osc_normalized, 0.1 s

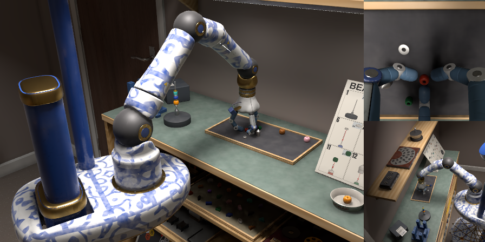R 546 154 7, 0 -1 -100, 17 98 -1, 23, tips 0 -19 132, 17 10 132, -17 10 132. Base. Camera -231 -987 694, 37 83 -42, 90 -43 -5

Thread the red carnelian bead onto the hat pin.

[0.000, 0.000, 0.000, 0.000, 0.000, 0.000, 0.71, 0.000, 0.016, 0.000, -0.013, -0.005, 0.000, 0.013, -0.007, 0.000, 0.000, 0.000, 0.000]
